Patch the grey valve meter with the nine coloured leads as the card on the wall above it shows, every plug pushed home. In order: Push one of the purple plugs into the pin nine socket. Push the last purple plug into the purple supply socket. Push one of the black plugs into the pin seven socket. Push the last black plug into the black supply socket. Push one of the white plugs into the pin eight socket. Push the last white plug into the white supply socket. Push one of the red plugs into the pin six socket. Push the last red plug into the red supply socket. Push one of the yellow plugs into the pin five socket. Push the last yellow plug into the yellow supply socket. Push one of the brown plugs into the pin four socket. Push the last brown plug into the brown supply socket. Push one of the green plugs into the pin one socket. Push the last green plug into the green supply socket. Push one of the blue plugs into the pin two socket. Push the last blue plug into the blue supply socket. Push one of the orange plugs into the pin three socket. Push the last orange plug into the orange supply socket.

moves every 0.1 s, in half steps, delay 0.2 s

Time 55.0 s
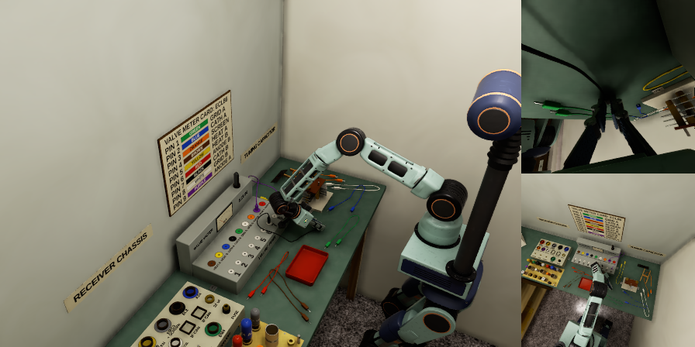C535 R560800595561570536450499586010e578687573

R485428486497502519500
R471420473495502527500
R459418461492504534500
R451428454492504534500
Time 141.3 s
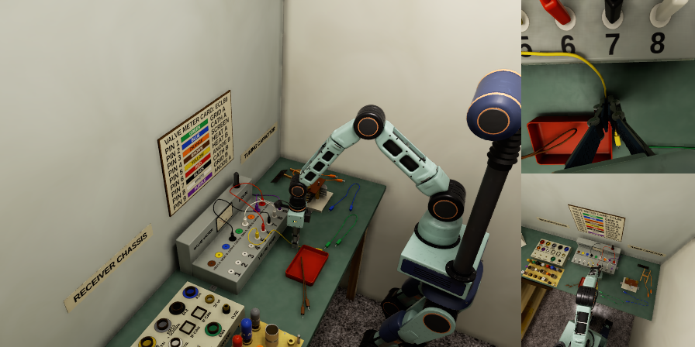C535 R534800569500600500524500597002e587661559

R521486525500534498500
R521496529500536498500
R523498528500538500500
R523502528500540500500
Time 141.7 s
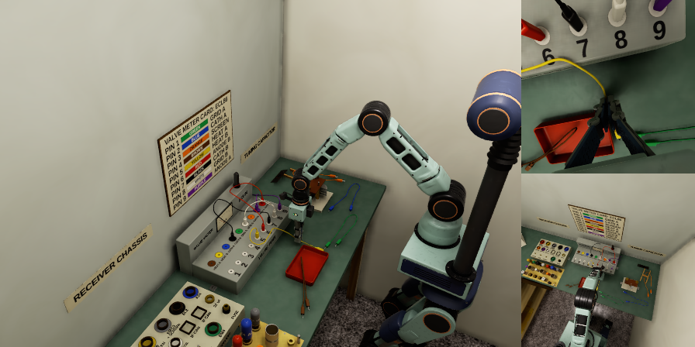C535 R538796574500600500545500589002e590657558

R522502531500538500500
R522504531500538500500
R522502533500538500500
R520500531500538500500
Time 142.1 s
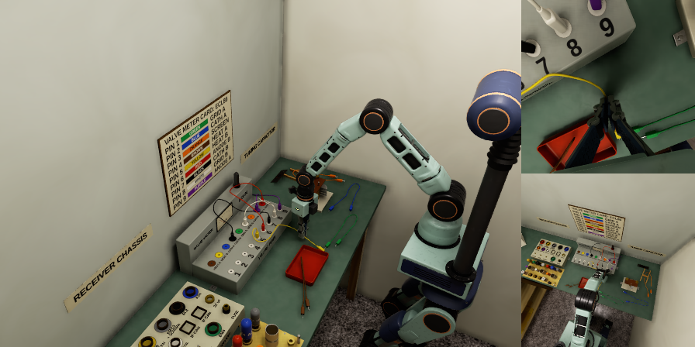C535 R543796581500600500571500570002e592656560

R518500531502538498500
R518502531502538498500
R518502531500538500500
R518500533500538500500
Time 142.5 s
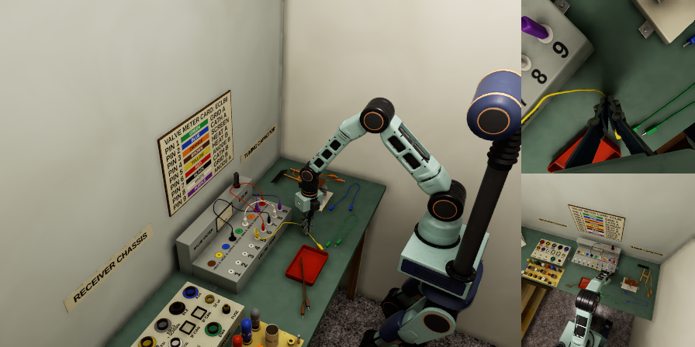C535 R547796587500600500586500550002e592656560

R516500534500538500500
R516502534500538500500
R516504534500536500500
R515506530502526500500
